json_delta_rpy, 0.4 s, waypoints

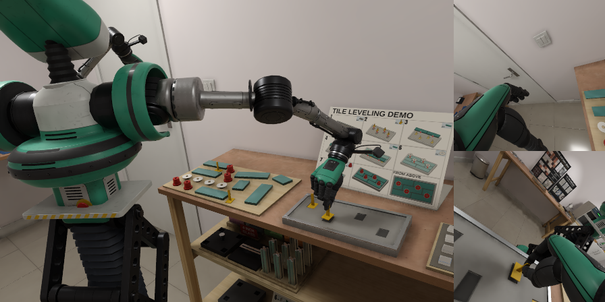R 141 -639 919, -6 16 -99, -82 56 14, 0, tips 16 42 123, 16 54 125, 7 45 63, -10 43 56, -22 42 51. L 547 61 1295, 0 0 -100, -100 0 0, 96, tips 15 12 123, 21 -106 124, 4 -106 125, -13 -107 122, -28 -104 102. Base. Camera -705 -555 1412, 92 21 -33, 18 -97 -13

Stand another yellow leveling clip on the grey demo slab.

{"right": {"position": {"x": 3.0, "y": -2.3, "z": -3.0}, "rotation": {"roll": 3.4, "pitch": 3.8, "yaw": 4.4}, "thumb": {"thumb_x": 2.0, "thumb_y": 9.8, "thumb_z": -3.6}, "index": {"index_x": 2.0, "index_y": -11.0, "index_z": -4.0}, "ring": {"ring_x": -0.4, "ring_y": -0.4, "ring_z": -0.5}, "little": {"little_x": 0.4, "little_y": 0.0, "little_z": 0.0}}, "left": {"position": {"x": 0.9, "y": -0.2, "z": -0.2}}, "base": {"forward": 0.2, "left": 0.0, "turn_left": 0.0}}
